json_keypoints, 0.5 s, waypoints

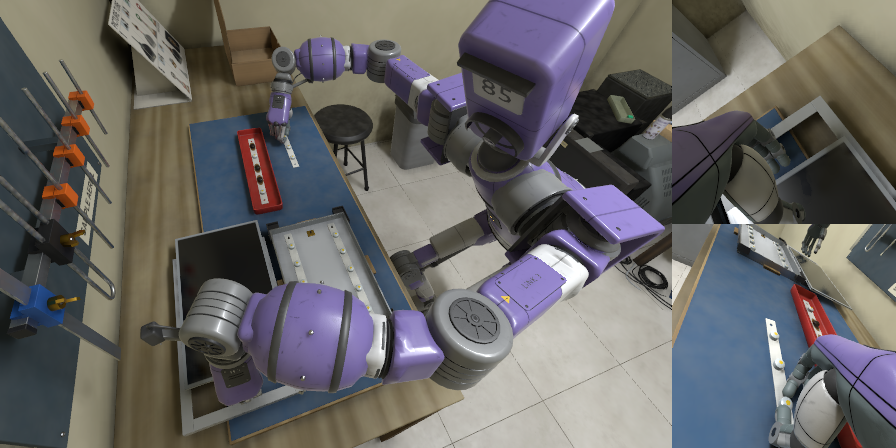R 457 -502 13, 0 2 -100, 50 86 2, 3, tips 18 33 106, 18 59 108, 6 44 68, -10 40 60. L 710 140 71, 4 -55 -84, -3 -84 55, 44, tips 15 -17 124, 21 -76 125, 4 -76 125, -12 -77 121. Base. Camera 620 340 660, -24 -57 -78, -94 34 4
{"right": {"points": [457.2, -504.3, 133.5, 451.7, -512.1, 13.3, 463.2, -492.1, 13.7], "thumb": [17.6, 33.1, 106.3], "index": [18.2, 58.7, 107.8], "middle": [6.4, 43.6, 67.8], "ring": [-10.2, 40.4, 60.1]}, "left": {"points": [704.4, 206.1, 171.7, 708.7, 113.7, 88.8, 710.8, 167.2, 53.9], "thumb": [14.9, -17.1, 124.4], "index": [20.7, -76.1, 125.3], "middle": [4.0, -75.9, 125.3], "ring": [-12.5, -76.8, 121.4]}, "base": [0.0, 0.0, 0.000]}

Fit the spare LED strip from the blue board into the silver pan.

{"right": {"points": [457.0, -504.3, 156.3, 452.3, -510.8, 36.1, 462.3, -493.5, 36.5], "thumb": [17.6, 35.4, 105.1], "index": [18.5, 55.6, 106.5], "middle": [6.4, 44.5, 66.6], "ring": [-10.2, 40.9, 59.7]}, "left": {"points": [704.4, 206.0, 171.8, 708.8, 113.6, 88.9, 710.9, 167.2, 54.0], "thumb": [14.9, -16.6, 124.8], "index": [20.7, -75.5, 125.3], "middle": [4.1, -76.3, 124.9], "ring": [-12.4, -76.6, 122.0]}, "base": [0.1, 0.0, 0.000]}
